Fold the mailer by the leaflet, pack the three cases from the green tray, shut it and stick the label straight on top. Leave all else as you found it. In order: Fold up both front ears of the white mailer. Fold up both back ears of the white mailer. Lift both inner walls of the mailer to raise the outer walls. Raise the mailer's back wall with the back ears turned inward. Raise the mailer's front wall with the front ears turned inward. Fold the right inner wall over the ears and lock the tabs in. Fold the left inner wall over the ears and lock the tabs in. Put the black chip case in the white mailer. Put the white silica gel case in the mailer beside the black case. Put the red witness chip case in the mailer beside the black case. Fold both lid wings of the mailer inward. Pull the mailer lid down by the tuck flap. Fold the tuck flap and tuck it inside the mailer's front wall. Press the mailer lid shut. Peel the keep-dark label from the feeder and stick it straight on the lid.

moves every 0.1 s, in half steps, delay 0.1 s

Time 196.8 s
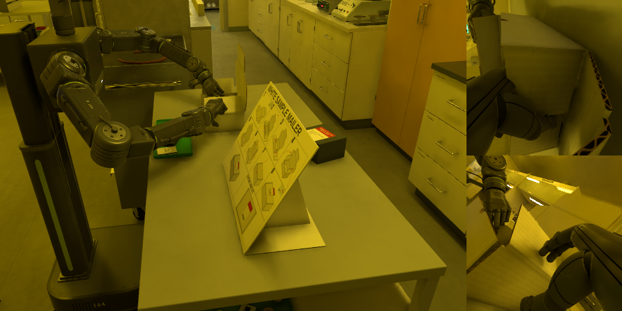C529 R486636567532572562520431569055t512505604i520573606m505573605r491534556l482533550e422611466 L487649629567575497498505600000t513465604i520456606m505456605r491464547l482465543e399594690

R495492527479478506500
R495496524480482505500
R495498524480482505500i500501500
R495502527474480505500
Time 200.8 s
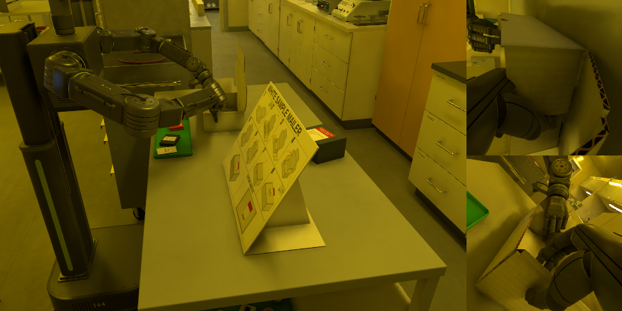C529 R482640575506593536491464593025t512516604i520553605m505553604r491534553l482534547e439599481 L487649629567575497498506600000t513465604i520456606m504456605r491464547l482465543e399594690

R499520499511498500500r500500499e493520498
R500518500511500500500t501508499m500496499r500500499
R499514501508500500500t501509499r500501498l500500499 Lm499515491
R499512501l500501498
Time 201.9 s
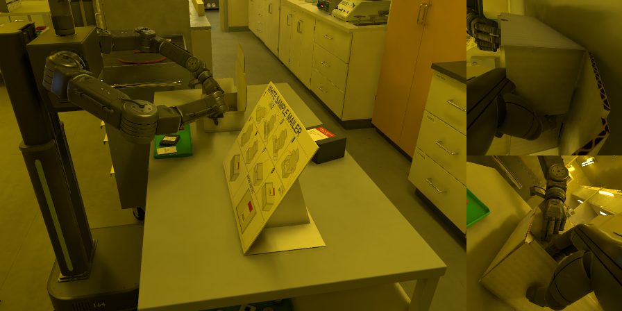C529 R483643575506590543490457590019t512518604i519550605m506550604r491535550l482533546e437603480 L487649629567574497498506600000t513465604i520456606m505456605r491464547l482465543e399594690

hold
R497514503499500501500r500499502
R496520501490500501500
R496522501484500501500r500499502l500500501
R496522504479502501500t502508498i500497499
R496522507479502501500t502511498i500494499m499494499
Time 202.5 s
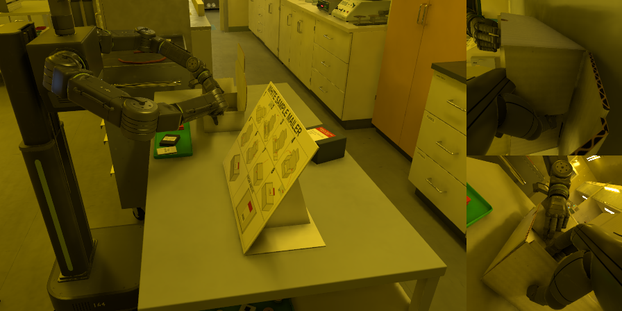C529 R483643574507592538490463592018t512520604i519551605m506550604r491535549l482533546e438601480 L487649629567574497498506600000t513465604i520456606m505456605r491464547l482465543e399594689

R496522507477502502500
R496524507476502501500t502512497i499493498m499493498
R497526508473502501500t502514497i499492498m500493498
R497526508470502501500t502516496m500493497
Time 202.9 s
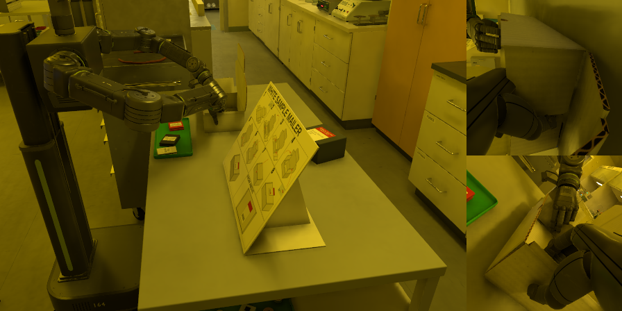C529 R483643575509596525491476597014t512521604i520548604m505548604r491535547l482533547e441596482 L487649629567574497498505600000t513465604i520456606m505456605r491464547l482465543e399594689

R497526508472502502500t502516496i499493498l500500499
R496522507477502502500t502517496m500494498r500500504
R497516506t503518495i498495498m500495498 Lt507463476i491527483
R496514504t503519495i498495498
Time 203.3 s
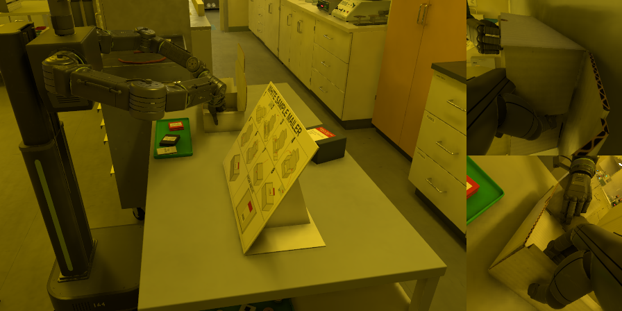C529 R483644575510599510493491599009t511521604i519543604m505544603r491535546l482533546e444590486 L487649629567574497498505600000t513465604i520456606m505456605r491464547l482465543e399594689

Rt503521494i499495498m499495498
R497516506497500503500t503522493i499494497m499495497e507500513
R497522506490500501500t504523492m499494497e509494519
R497526508484500501500t504524492i499493497r500500503l501501499e512488524
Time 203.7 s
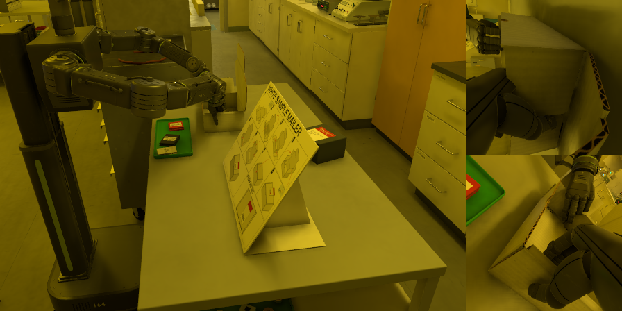C529 R483644575509599507493493600009t511522604i519543603m505543603r491535547l482533546e444589487 L487649629567574497498505600000t513465604i520456606m505456605r491464547l482465543e399594690

R497528508482502501500t504525491i499493497m500494497
R498526507484502501500t504526491m500494497
Rt504527490m500494497r500499503
Rt505528489i498494497
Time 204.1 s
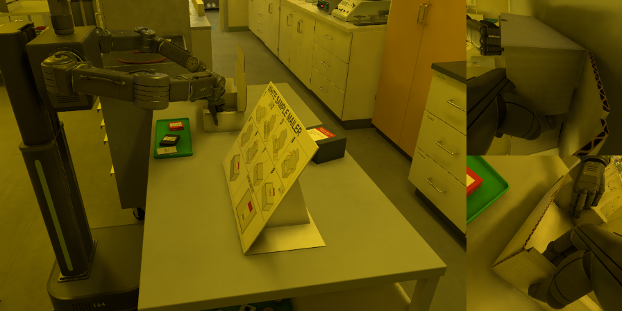C529 R483645575511599497494503600006t511521604i519540602m505541601r491536547l482534545e446585491 L487649629567574497498505600000t513465604i520456606m505456605r491464547l482465543e399594689

Rt505529488l500500499
Rt505530488i499494497m499495497
Rt504527490r500500502
R497520503t502512497i500498499m499498499r500500501
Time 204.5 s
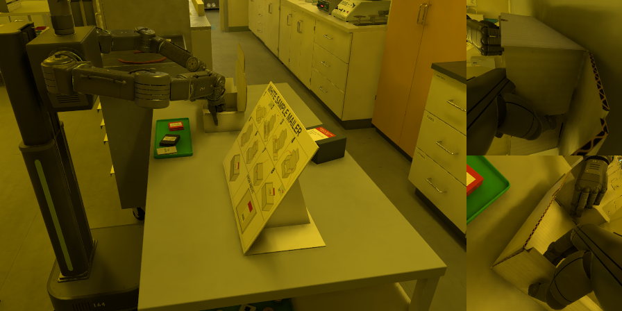C529 R483646575511599496494505600006t511521604i518539602m506540601r491536546l482534545e446585491 L487649629567574497498505600000t513465604i520456606m505456605r491464547l482465543e399594689

Rt500499500i499500500m500501500l500500501
Rt500499500i499502500
Rt500499500i500503501m501503501
Ri500503500m501503500r500500502
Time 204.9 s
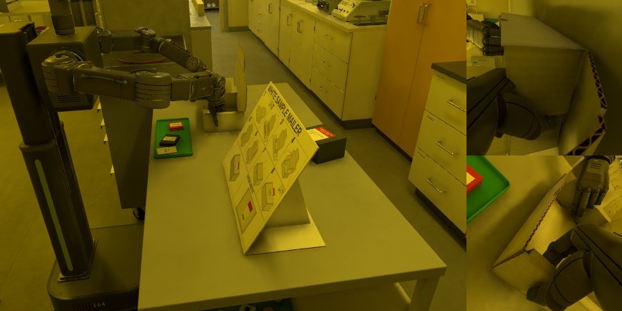C529 R482647576511599496494505600012t510516604i518540602m506541601r491536545l481534545e446585492 L487649629567575497498506600000t513465604i520456606m505456605r491464547l482465543e399594690

Rt501500500i500506501m501506501
Rt502498500i501516502m501517502r500500504l501499502
R499504496501500501500t503498500i501520502m500518503r500498505
Rt503499500i501519501m500512502r500497509l501499503
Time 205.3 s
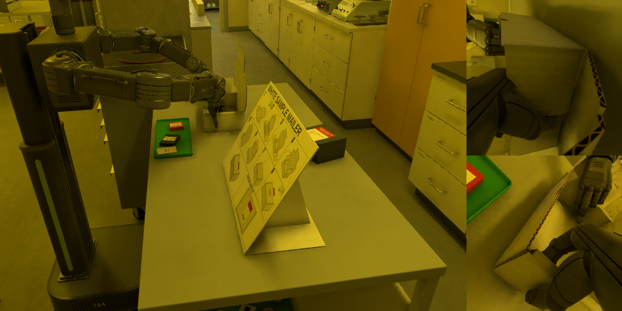C529 R482648576510599496494504600026t511514604i519552604m507553603r491537547l482534547e446585492 L487649629567575497498506600000t513465604i520456606m505456605r491464547l482465543e399594690

Rt501501501i501511501m499504502r500498507
R500494494510500502500t500501500i501501501m498500501r500497509
R502482493520500503500i500496501r500499508l500500501
R502476490528498504500i500495500r500499507l500500501
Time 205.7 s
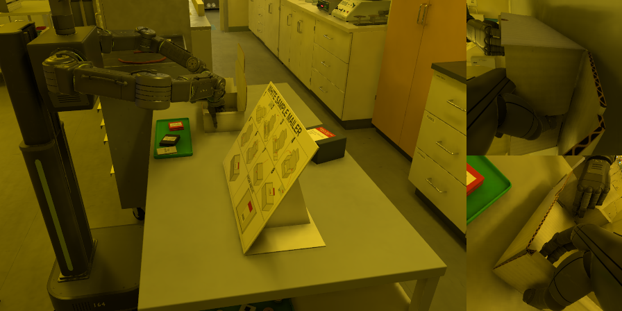C529 R482647576510600499493502600036t513514605i520565605m506561605r491534556l482533549e446586491 L487649629567575497498506600000t513465604i520456606m505456605r491464547l482465543e399594690

R502478487531498504500t500501500i500497500
R500480489532498502500t500509499i500496499m500496499r500500498
R499480490532498502500r500500495l500500499
R500480492530498502500t500508499m500496499
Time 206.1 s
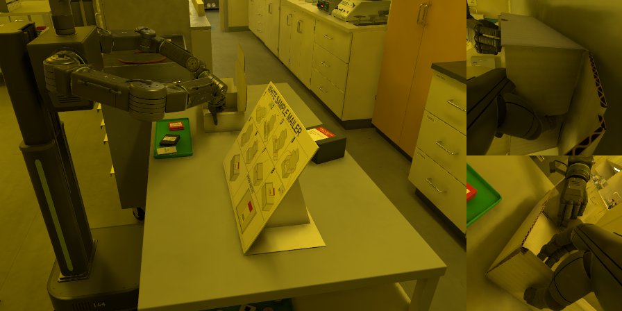C529 R483643575508598517492484598031t513516604i520560605m505560605r491534559l482533550e443590485 L487649629567575497498506600000t513465604i520456606m505456605r491464547l482465543e399594690

R499480493525498501500t500509499i500497500m500497500r500500497l500500498
R499486496517498500500t501509499i500496500m500496500r500500497
R499492499t501510498i499495499m500495499l501501498
Rt501511498i499494499m500493498r500500497l501501498
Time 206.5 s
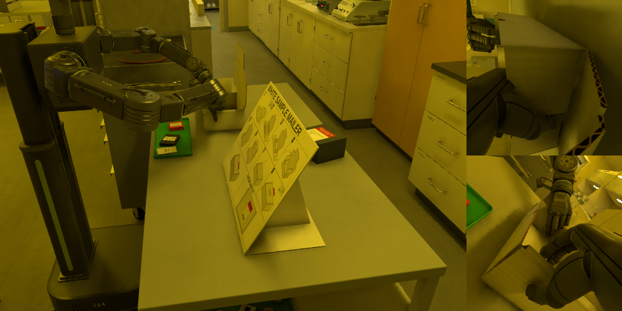C529 R483640574507595530491471595025t513520604i520558605m505557605r491534555l482533548e440595481 L487649629567574497498506600000t513465604i520456606m505457605r491464547l482465543e399594690

Rt500509498
Rt500506499i500498500m500497499r500500498l500500498
Rt500503499i501501500m500499500r500500498
Rr500500498
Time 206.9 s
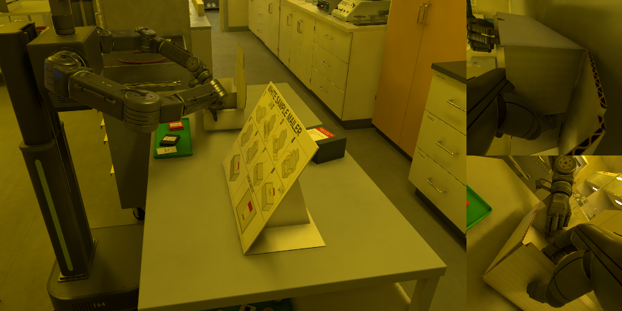C529 R483640574507595531491470595020t513522604i519555605m505554604r492534552l482534545e440595481 L487649629567574497498506600000t513465604i520456606m505457605r491464547l482465543e399594690

Rt500502499m500501500r500501498
Rt500501500i500501500l500500501
Rm500501500r500501500
Rt500501500r500500501l500500502
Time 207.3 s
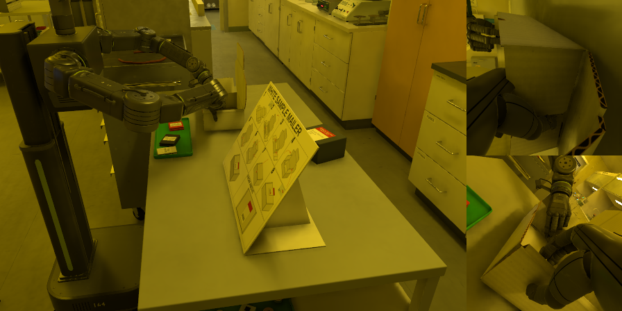C529 R483640574507595531491470595024t513520604i520556605m506556605r492534550l482534545e440595481 L487649629567574497498506600000t513465604i520456606m505457605r491464547l482465543e399594690

Ri500501501r500500502
Rt500502500l501500502
Rt500502500r500500502
Rt500502500l500499501
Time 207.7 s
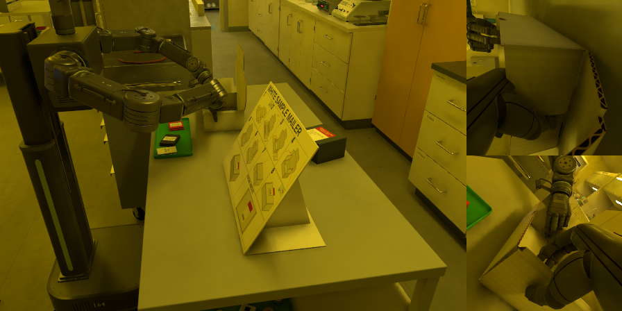C529 R483640574507595531491470595026t513518604i520558606m506556605r492535552l482534547e440595481 L487649629567575497498506600000t513465604i520456606m505457605r491464547l482465543e399594690

Rl500499501
Lt506463476
Rr500500501
Rt500504499
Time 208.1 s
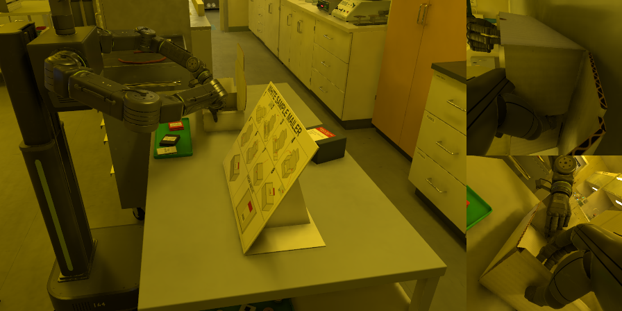C529 R483640574507595531491470595027t513517605i520558606m506556605r492534553l482533548e440595481 L487649629567575497498506600000t513465604i520456606m505457605r491464547l482465543e399594690

Rt501509498i499497499m500498500
Rt501513497i499495498m499496499r500500498l500501498
Rt501514497i499494498m499495498l501500498
Rm500495498r500500498l501501498
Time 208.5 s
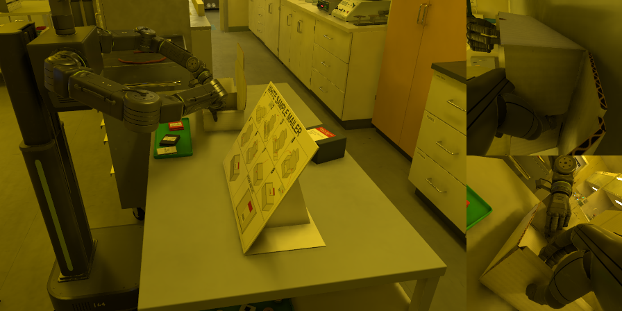C529 R483640574507595531491470595022t513521604i519556605m505555605r492534553l482533548e440595481 L487649629567575497498506600000t513465604i520456606m505457605r491464547l482465543e399594690

Rm500495499r500500498l501501498
Ri500497500r500500498l500500498
R500502494503500500500i500497500r500500498l500500498
R500504489506500500500t500509498i500497500m500496499r500500498l500500498
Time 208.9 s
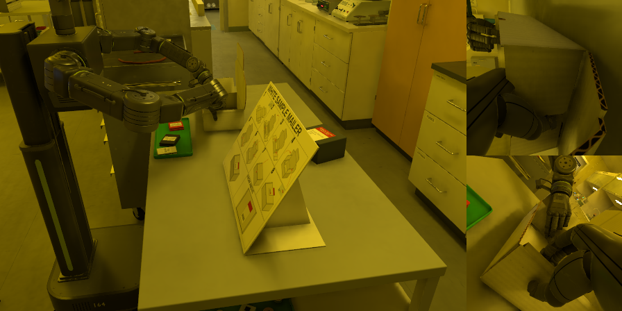C529 R483640574507595531491470595016t513524604i519553604m505553604r492534551l482534545e440595481 L487649629567575497498506600000t513465604i520456606m505457605r491464547l482465543e399594690

R500504489t500509498i500497499m500495498r500500498
R499502493i500496499r500501498l500501499
Ri500495499m500493498
hold
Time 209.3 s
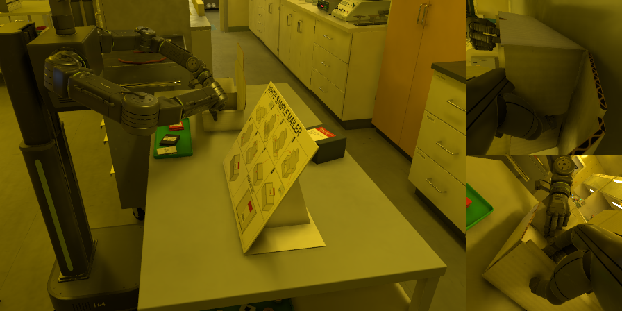C529 R483640573506594533491468594012t513528603i520553605m505552605r492535548l482534543e439597480 L487649629567575497498506600000t513465604i520456606m505457605r491464547l482465543e399594690

Rr500501499l500501499
Rt500506499i499495499
R499502496m499493498
R500506492503500500500t500507498m499493497
R500512492506500500500
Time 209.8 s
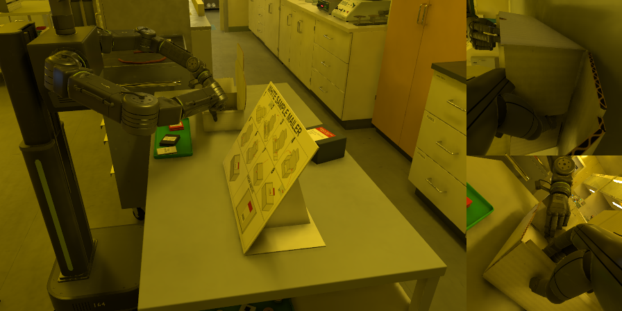C529 R483641573507594533491468594010t513528603i520551605m505551605r492536547l482535542e438597479 L487649629567575497498506600000t513465604i520456606m505457605r491464547l482465543e399594690

R500514492508500500500
R500516494511500500500i499495498m500492496
R499518496511500500500
R499522496513500502500t500505499i499494498
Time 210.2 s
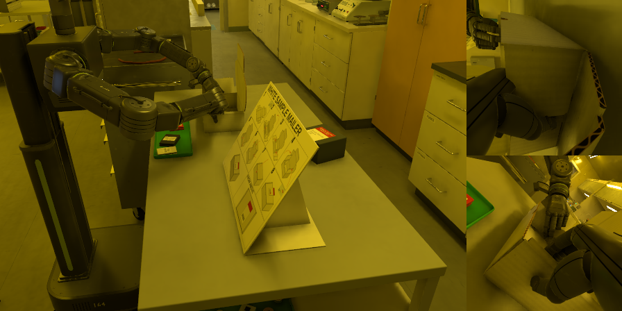C529 R483642572506592538490462592009t513530603i520552605m505551605r492536547l482535542e437600479 L487649629566575497498505600000t513466604i520457606m505457605r491464547l482465543e399594690

R499526496510500502500
R499524496507500502500e496516501
Rt501506499i500495499m499494498
hold
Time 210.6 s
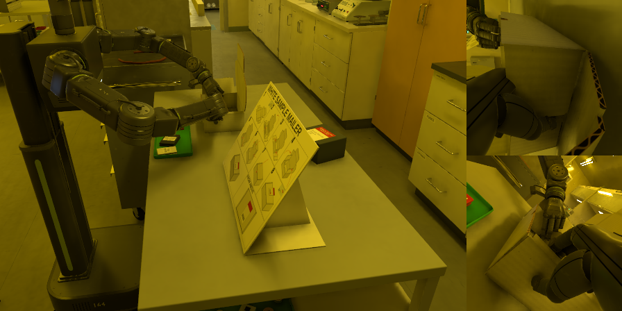C529 R483643572507590544490457590007t512531603i519551605m506552605r492536548l482535542e436603478 L487649629567575497498505600000t513466604i520457606m505457605r491464547l482465543e399594689

hold
hold
hold
Rt502513494i498488495m500487494r499500500l500499501
Rt504526486i497481492m499481490
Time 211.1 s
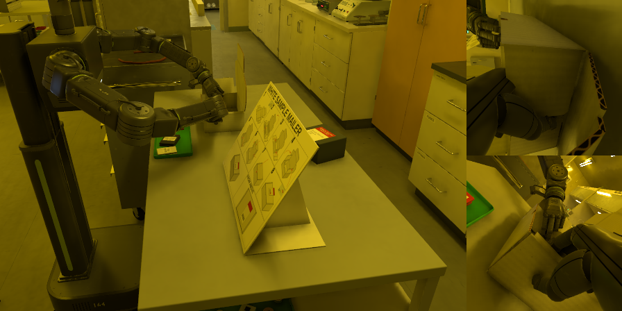C529 R483644571507589544490456590007t512533602i520552605m505552605r492536547l482535542e436603478 L487649629566575497498505600000t513466604i520457606m505457605r491464547l482465543e399594689

Rt506531480i496478489m499478487l500500501
R497520500494498503500t505531480m497478487
R496524498489500503500
R497526500480500502500t506530480i496480491m498479488l500500499
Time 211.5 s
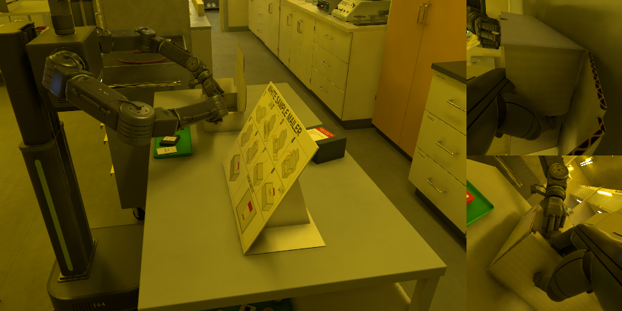C529 R483644571507590543490458590003t513535601i520550605m506551605r491536548l482535543e436603478 L487649629567575497498505600000t513466604i520457606m505457605r491464547l482465543e399594689

R496526501477500502500
R497526503474500502500
R497528503473500503500 Lt507464477i491527482
R497528503470502503500
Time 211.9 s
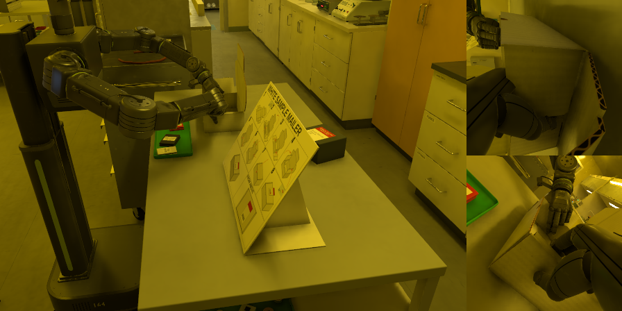C529 R483644571509594533491468594002t513536601i518551605m507551605r492535547l481535542e438599479 L487649629567575497498505600000t513466604i520457606m505457605r491464547l482465543e399594689

R496530504467502503500
R496532504467502503500
R496532504467502503500e523468530
R497528503474500505500e518474525
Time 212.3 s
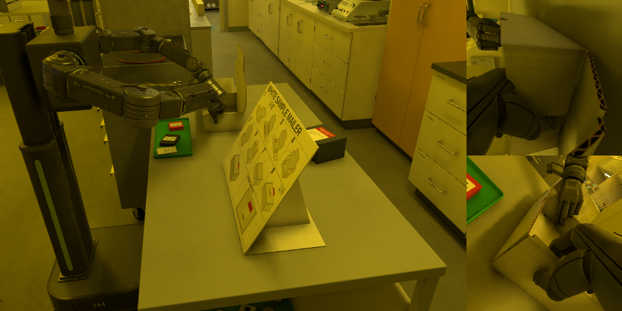C529 R483644571511598516493485599003t513536601i518551605m507551605r492535544l481535542e441591482 L487649629567575497498505600000t513466604i520457606m505457605r491464547l482465543e400594689

R496526501
R496524501
hold
R496528501487500504500
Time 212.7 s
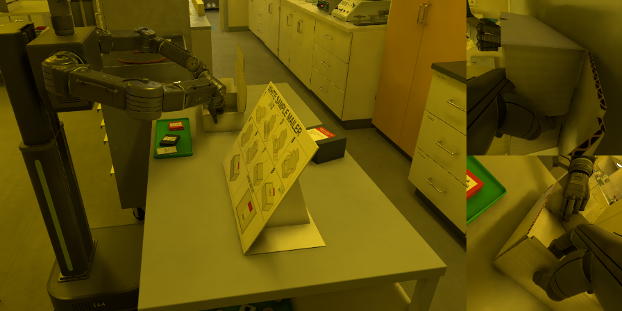C529 R483644571510599512493489599003t513536601i518551605m507551605r492534543l481535542e442589483 L487649629566575497498505600000t513466604i520457606m505457605r491464547l482465543e399594689

R496530501482500504500
R496534504476500504500
R496536504473500503500
hold
